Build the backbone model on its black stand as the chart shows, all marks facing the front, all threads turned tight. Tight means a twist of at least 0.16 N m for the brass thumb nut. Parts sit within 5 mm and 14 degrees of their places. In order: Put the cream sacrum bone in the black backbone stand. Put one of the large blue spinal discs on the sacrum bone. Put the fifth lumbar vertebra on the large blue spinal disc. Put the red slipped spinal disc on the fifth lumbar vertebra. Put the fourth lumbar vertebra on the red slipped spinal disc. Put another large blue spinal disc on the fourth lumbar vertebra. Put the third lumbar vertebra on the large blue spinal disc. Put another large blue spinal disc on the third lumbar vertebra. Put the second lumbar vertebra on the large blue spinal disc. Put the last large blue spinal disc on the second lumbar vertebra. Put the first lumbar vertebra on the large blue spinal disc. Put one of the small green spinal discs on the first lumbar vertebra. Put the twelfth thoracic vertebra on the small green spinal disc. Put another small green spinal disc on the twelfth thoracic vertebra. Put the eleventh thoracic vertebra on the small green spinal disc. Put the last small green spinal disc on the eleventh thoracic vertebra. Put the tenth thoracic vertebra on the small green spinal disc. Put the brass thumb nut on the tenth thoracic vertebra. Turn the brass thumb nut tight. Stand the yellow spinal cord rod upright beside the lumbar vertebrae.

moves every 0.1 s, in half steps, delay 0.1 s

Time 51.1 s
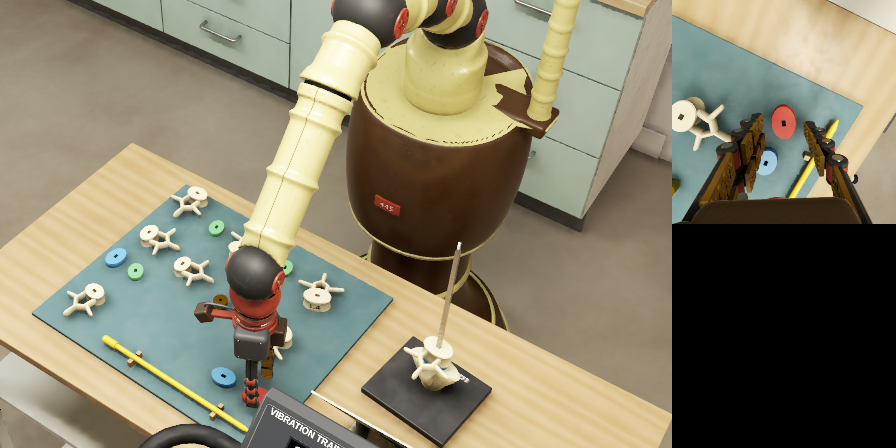C545 R485840494500600500488500401049e523707567

R501520503
hold
hold
hold
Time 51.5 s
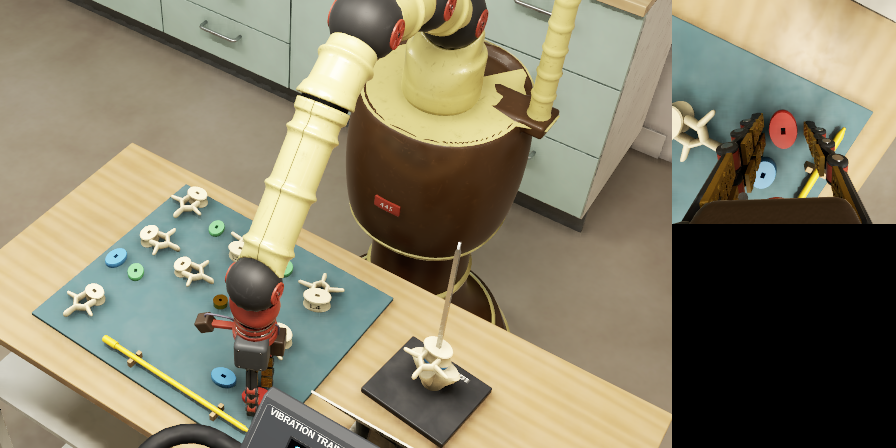C545 R485845494500600500488500401049e523709567

R499496502500500500480
hold
hold
hold
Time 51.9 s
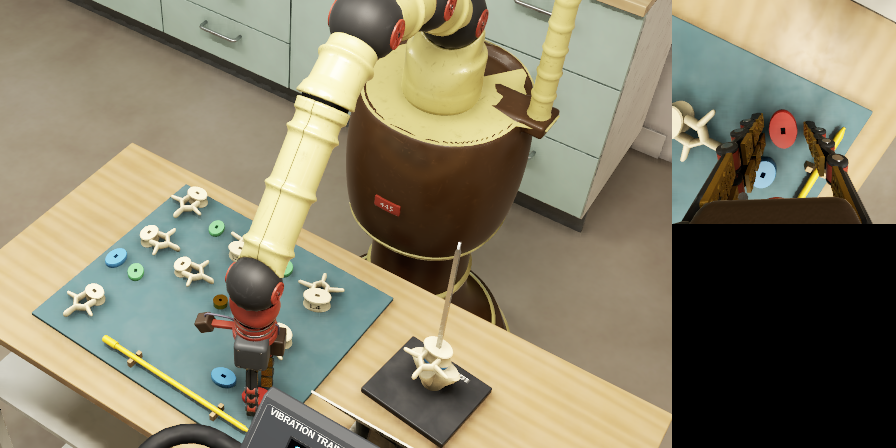C545 R485844494500600500488500401048e523709567

hold
hold
hold
hold
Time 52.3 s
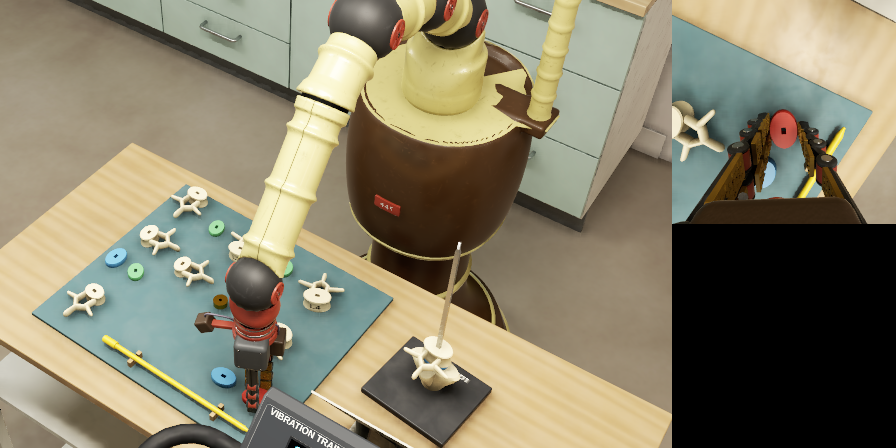C545 R485844494500600500488500401033e523709567

R501494503
R501484503
R501468503
R499448502
R499440502
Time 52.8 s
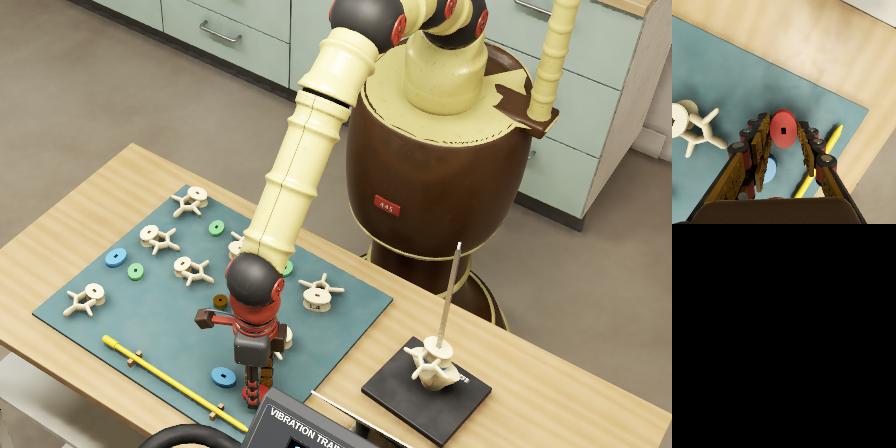C545 R485841494500600500488500401033e523707568

R501450503
R501468503
hold
R499494502
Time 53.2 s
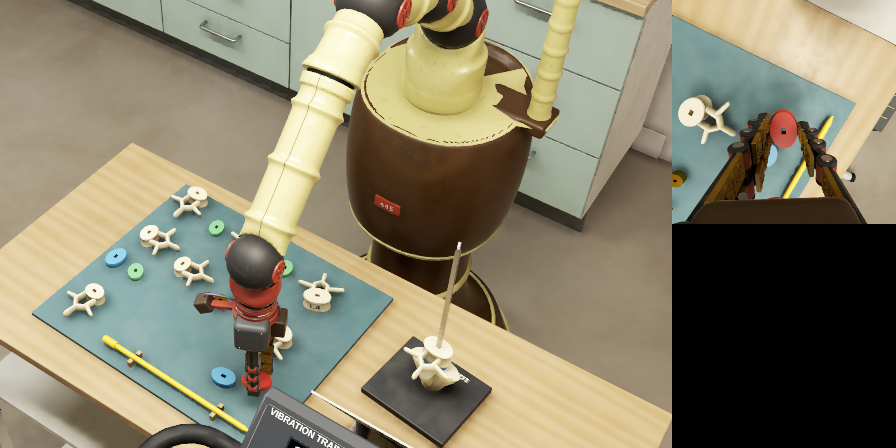C545 R485833494500600500488500401033e524702570

hold
hold
R507482504500502500500
R517466504500504500500
